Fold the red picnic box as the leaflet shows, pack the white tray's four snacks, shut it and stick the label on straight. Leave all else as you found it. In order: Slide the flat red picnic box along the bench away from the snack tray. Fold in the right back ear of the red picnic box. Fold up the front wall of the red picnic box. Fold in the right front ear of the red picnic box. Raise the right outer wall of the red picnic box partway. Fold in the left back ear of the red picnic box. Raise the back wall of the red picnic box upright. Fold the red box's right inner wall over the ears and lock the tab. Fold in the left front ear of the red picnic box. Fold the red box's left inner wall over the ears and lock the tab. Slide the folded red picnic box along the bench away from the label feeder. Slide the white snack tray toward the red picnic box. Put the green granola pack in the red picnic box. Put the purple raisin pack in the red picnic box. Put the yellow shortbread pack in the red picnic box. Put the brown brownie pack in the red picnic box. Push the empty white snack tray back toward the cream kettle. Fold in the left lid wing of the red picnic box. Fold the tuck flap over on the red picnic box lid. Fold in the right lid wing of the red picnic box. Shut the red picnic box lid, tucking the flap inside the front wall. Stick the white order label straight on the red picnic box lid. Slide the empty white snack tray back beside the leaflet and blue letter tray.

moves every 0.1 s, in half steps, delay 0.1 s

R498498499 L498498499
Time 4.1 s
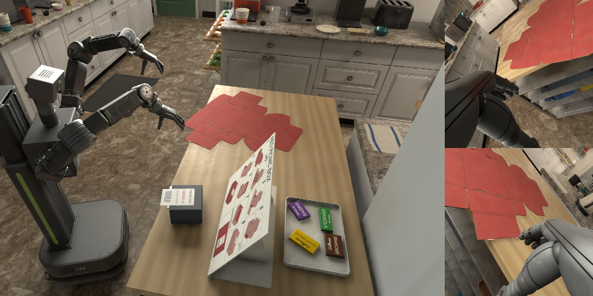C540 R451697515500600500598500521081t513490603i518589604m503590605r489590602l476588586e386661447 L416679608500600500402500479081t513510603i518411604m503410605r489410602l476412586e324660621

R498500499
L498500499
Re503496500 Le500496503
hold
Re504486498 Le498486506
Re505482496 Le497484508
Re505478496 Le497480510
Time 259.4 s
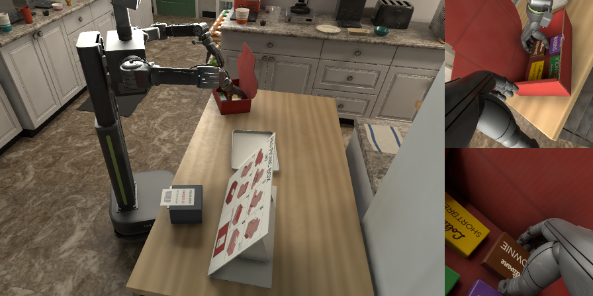C540 R528722611508600502597492522051t513508605i518571606m504571605r489572602l477567592e490649536 L493691667500600500419500558081t512511603i518411604m504411605r489410602l477412586e409662714

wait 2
Rt500506500i500497500m500498500
Rt500500501i500499500m500499500r500499500
Rt500499500i500501500m500501500r500501500l500501500
Rt500498500i500502500m500502500r500502500l500502500
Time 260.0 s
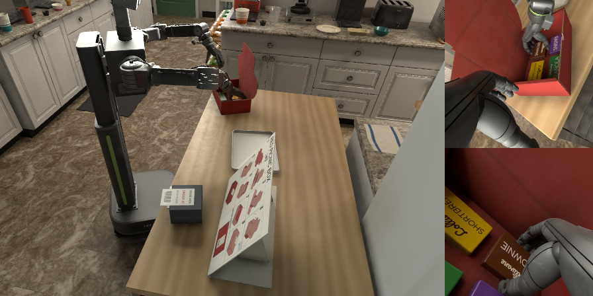C540 R528722611508600502597492522052t513508605i518572606m504572606r489572602l477567592e490649536 L493691667500600500419500558081t512511603i518411604m504411605r489410602l477412586e409662714

Rt500498500i500502500m500503500r500503500l500503500
Rt500496500i500503500m500503500r500503500l500504500
Rt500494500i500503500m500505500r500503500
Ri500502500m500505499l500502500
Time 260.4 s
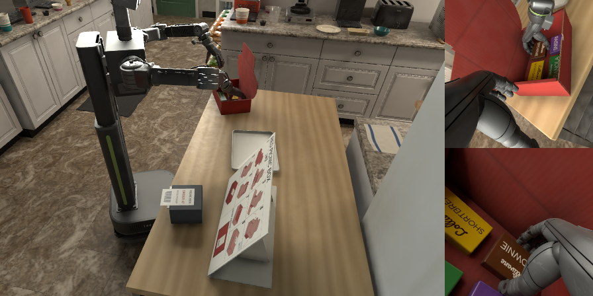C540 R528722611508600502597492521054t513507605i518574606m504574606r489575602l477570592e490649536 L493691667500600500419500558081t512511603i518411604m504411605r489410602l477412586e409662714

Rt500493499i500499500m500505499
Rt501493499i500499500
Rt501492499m500504499
hold
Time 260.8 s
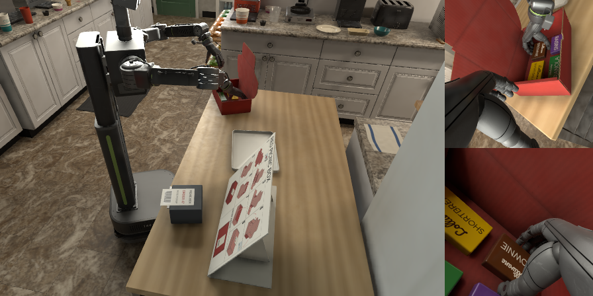C540 R528722611508600502597492522059t512504604i518575606m504577605r489577602l477573592e490649536 L493691667500600500419500558081t512511603i518411604m504411605r489410602l477412586e410662714

R496478495
R490436493
R484392491t500499500m500501500e495434476
R481368489t500502501m500498501l500502500e491422471
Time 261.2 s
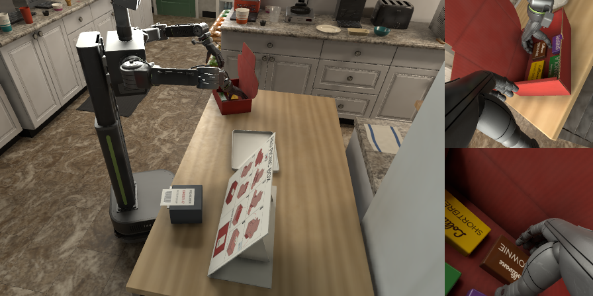C540 R527719611508600502597492522066t513499604i518575606m504580605r489577602l477573592e490647535 L493692667500600500419500558081t512511603i518411604m504411605r489410602l477412586e409662714

R478374469500502500500t500503501i500501500m500497501l500505499e486424458
R479394438499506502500
R480420404500510503500l500503499
R482442378499512504500
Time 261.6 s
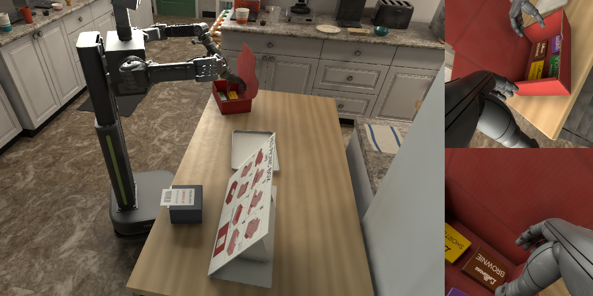C540 R524697605508600502598491520063t513501605i518576606m504577606r489577602l477577591e487633524 L493691667500600500419500558081t512511603i518411604m504411605r489410602l477412586e409662714

R486458366499512504500e457480382
R492468361498512506500e450490382
R512486371498512506500e452502399
R542508385498512506500e462514423
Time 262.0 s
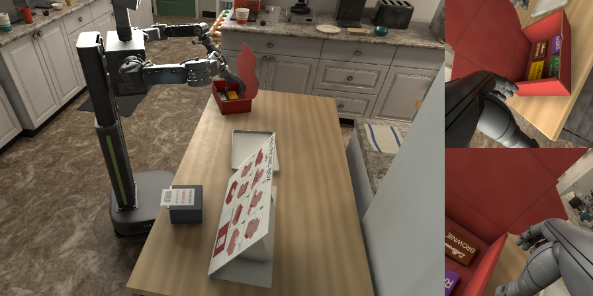C540 R522690583506600501599493513063t513502605i518576606m504577606r489577602l477578590e479631504 L493691667500600500419500558081t512511603i518411604m504411605r489410602l477412586e409662714

R572534414499512504500
R595556448499512504500
R606570476499512504500
R610580495498512503500
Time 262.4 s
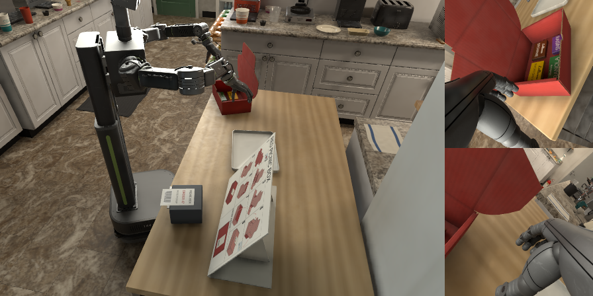C540 R532695570503600501600496507063t513502605i518576606m504577606r489577602l477578590e477635500 L493691667500600500419500558081t512511603i518411604m504411605r489410602l477412586e410662714

R590580489499512502500e534540555
R556578464499510502500e515536521
R505562435500508500500e490524476
R457540412500506500500
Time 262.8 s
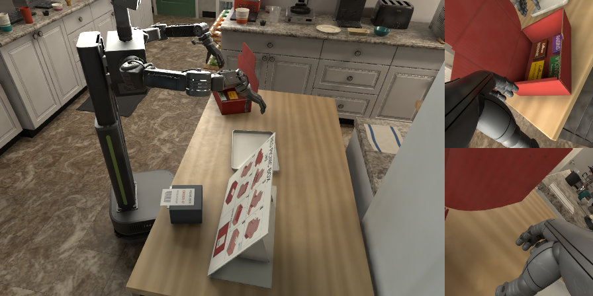C540 R548708568501600500600499501062t513502605i518576606m504577606r489577602l477578590e482641507 L493692667500600500419500558081t512511603i518411604m504411605r489410602l477412586e409662714

R422516404
R406504402
R400500403500502500500
R397500403
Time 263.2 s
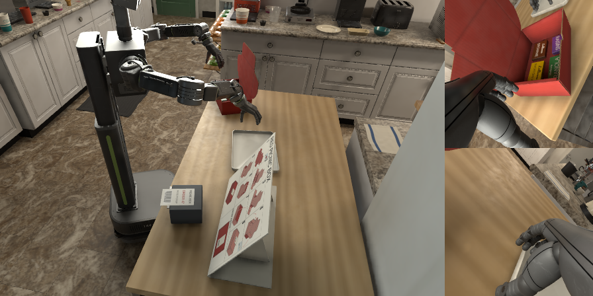C540 R539713553501600500600499498062t513502605i518576606m504577606r489577602l477578590e474643493 L493691667500600500419500558081t512511603i518411604m504411605r489410602l477412586e409662714

R396500405500502503500
R397500403
R397498403
R397498403
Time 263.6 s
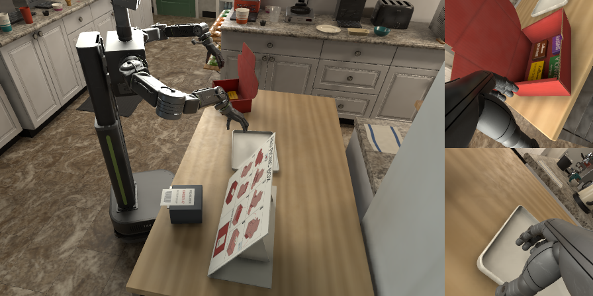C540 R522713537501600500600499497062t513502605i518576606m504577606r489577602l477578590e457647477 L493691667500600500419500558081t512511603i518411604m504411605r489410602l477412586e409662714

R407508410499502502500
R424526425
R453544446
R482554470
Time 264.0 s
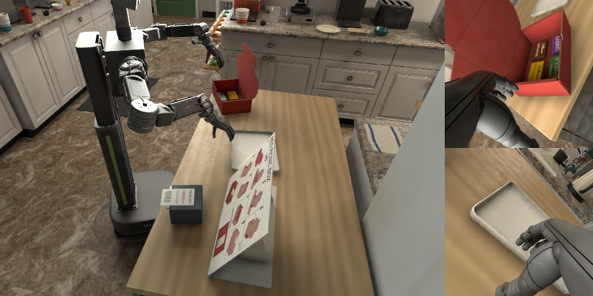C540 R507714521501600500600499496062t513502605i518576606m504577606r489577602l477578590e435652466 L493691667500600500419500558081t512511603i518411604m504411605r489410602l477412586e410662714

R506550485
R521532495
R534514497
R548502498
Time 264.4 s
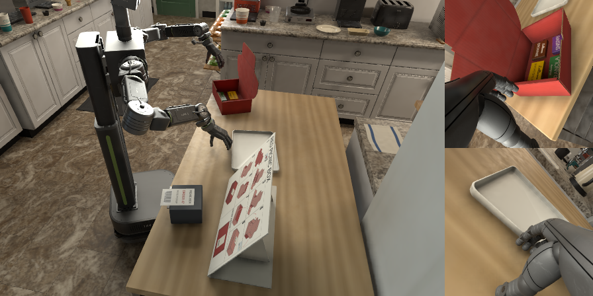C540 R506723517500600500600500496062t513502605i518576606m504577606r489577602l477578590e434652466 L493691667500600500419500558081t512511603i518411604m504411605r489410602l477412586e410662714

R562500496500502500500
R572498496
R578498495500504500500
R578498495501504498500
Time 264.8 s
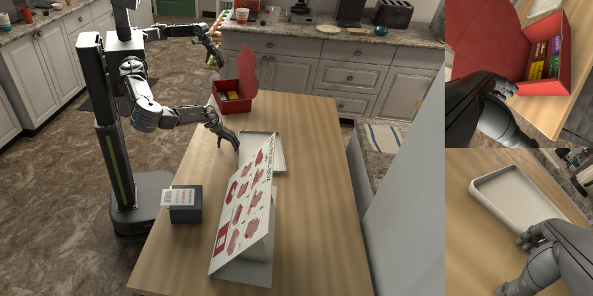C540 R515723517499600500600501495062t513502605i518576606m504576606r489577602l477578590e441651468 L493691667500600500419500558081t512511603i518411604m504411605r489410602l477412586e410662714

R578498495501504498500m499501499
R578496495500504497500
R580496496
R580498496498504499500m500502500
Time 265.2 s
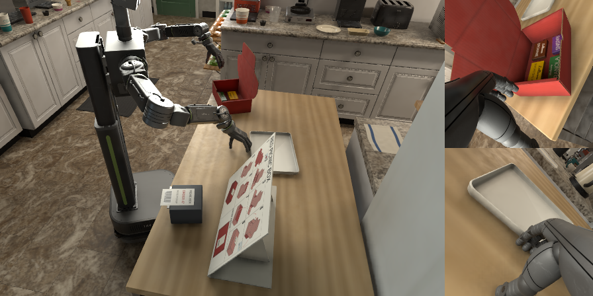C540 R529723516499600501600501493062t513502605i518576606m503576605r489577602l477578590e451650473 L493691667500600500419500558081t512511603i518411604m504411605r489410602l477412586e410662714

R579498493500504500500
R579498493500504500500
R579496493500504497500
R580498496500504497500
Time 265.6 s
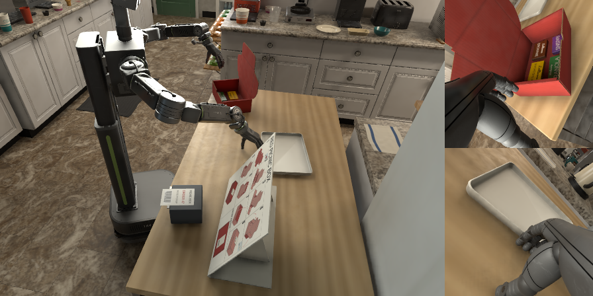C540 R544723515499600500600501491062t513502605i518576606m503576605r489577602l477578590e462650481 L493691667500600500419500558081t512511603i518411604m504411605r489410602l477412586e410662714

R578498495e558500552
R578498495500504500500
R576496494498504499500m501501501
R572496496498504499500
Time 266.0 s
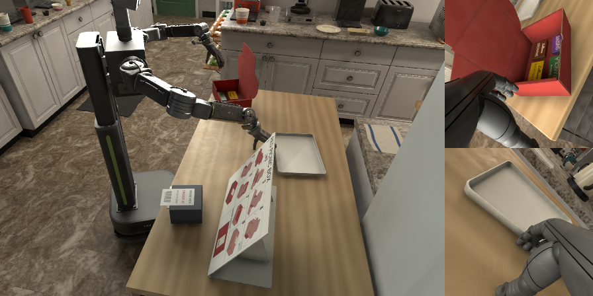C540 R558723514499600500599501489062t513502605i518576606m503577605r489577602l477578590e471650489 L493691667500600500419500558081t512511603i518411604m504411605r489410602l477412586e410663714

R562498496500504497500
R552498496
R532488496
R506468499m500500499
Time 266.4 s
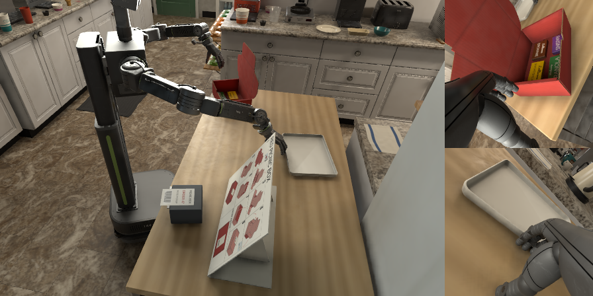C540 R568723513500600500599500487062t513502605i518576606m504577606r489577602l477578590e477653497 L493691667500600500419500558081t512511603i518411604m504411605r489410602l477412586e410663714

R484452501
R470442503
R472448504500498500500e482468477
Re488480486
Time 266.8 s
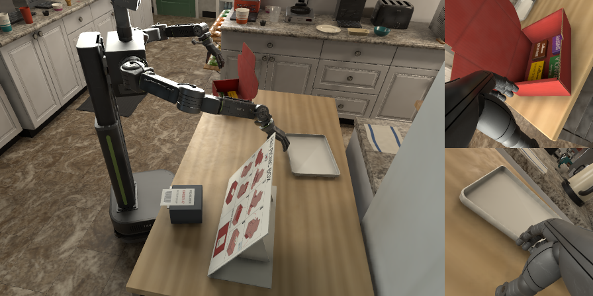C540 R567716513500600500599500487062t513502605i518576606m504577605r489577602l477578590e474648493 L493691667500600500419500558081t512511603i518411604m504411605r489410602l477412586e409663714

hold
R496496502
hold
hold
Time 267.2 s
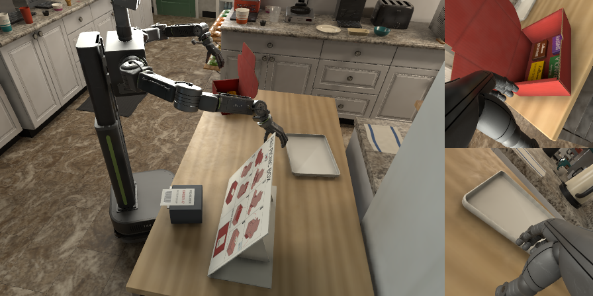C540 R565713514500600500599500488062t513502605i518576606m504577605r489577602l477578590e474647492 L493691667500600500419500558081t512511603i518411604m504411605r489410602l477412586e409662714

Rt500496499i500505499m499504500r501505500l500503499 L515510531494510495500
Rt500494500i500507500m499506501r501507500l499505498 L535520565488518489500
Rm500505500 L550530591485524484500
R494492501m500503500l500502499 L557532598484526481500
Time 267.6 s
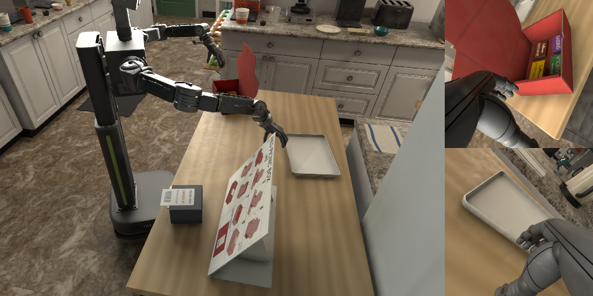C540 R565713513500600500599500488070t513498605i518581605m503580605r490581602l477581589e474647492 L495693671502600497421503562081t512511603i518411604m504411605r489410602l477412586e409663714

R472462494 L557532598484528481500
R445428490 L554530593486526482500
R424408499501498498500 L535520565489518487500
R415408522503496500500 L517510535496510492500
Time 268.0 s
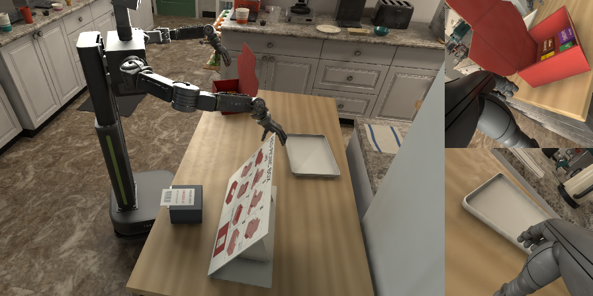C540 R561706513500600500599500488075t513496605i518583606m503583605r490584602l477582589e467644485 L507699689512598485434519573081t512511603i518411604m504411605r489410602l477412586e415669710

R416430558503492500500
R423454590506488499500e477482484
R430472610507484497500
R433480619507482497500
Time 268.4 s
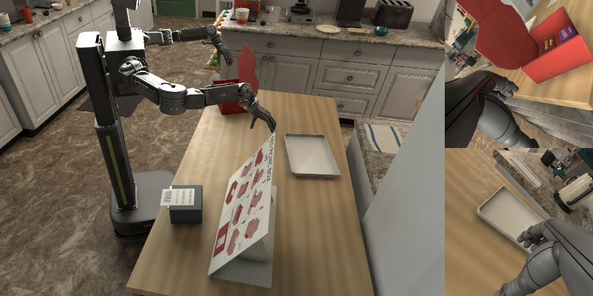C540 R549696520502600502600499491075t513496605i518583606m503583605r490584602l477582589e462642480 L508699691513598484437521575081t512511603i518411604m504411605r489410602l477412586e417669709

R432482621510480497500
R430482620510476497500
R429484619511474495500
R429484619512470494500e517490515
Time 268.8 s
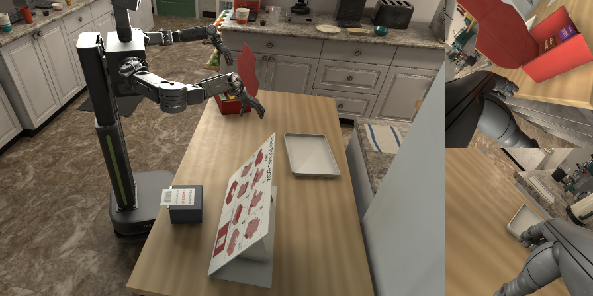C540 R538693540503600506600496502075t513496605i518583606m503583605r490584602l477582589e462640481 L508699691513598484437521575081t512511603i518411604m504411605r489410602l477412586e417670710

R428484620514468495500
R426484619514468495500
R424486618514468495500
R424486615515468493500e529492531
